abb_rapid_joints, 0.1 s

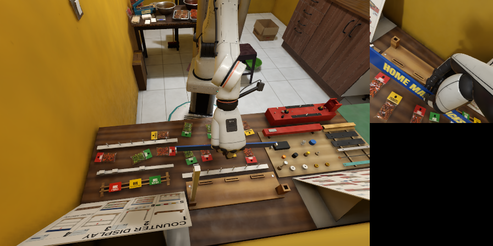R joints -8 17 98 -4 48 -26, 654 123 176, -20 -2 -98, 94 28 -20, 1, tips 22 51 176, 33 74 177, 9 72 178, -14 60 79, -31 60 72. Torso joints 473. Base. Camera 999 11 743, -60 -9 -79, -16 99 1
MoveAbsJ [-7.6,16.6,97.6,-3.9,47.6,-26.0], vmax, fine, tool0;
g_MoveTo 0.7;
Set_thumb [22.1,51.5,175.7];
Set_index [33.5,74.4,177.1];
Set_middle [9.1,72.5,177.8];
Set_ring [-14.0,60.2,79.4];
Set_little [-31.2,59.7,71.9];
Set_torso [473.4];
Set_base [0.0,0.0,0.0];

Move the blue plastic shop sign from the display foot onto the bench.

MoveAbsJ [-2.7,17.3,96.7,-5.1,52.1,-31.6], vmax, fine, tool0;
g_MoveTo 0.0;
Set_thumb [22.6,63.0,172.2];
Set_index [32.4,70.2,175.5];
Set_middle [8.2,64.9,173.9];
Set_ring [-14.2,60.5,79.2];
Set_little [-30.7,59.7,71.7];
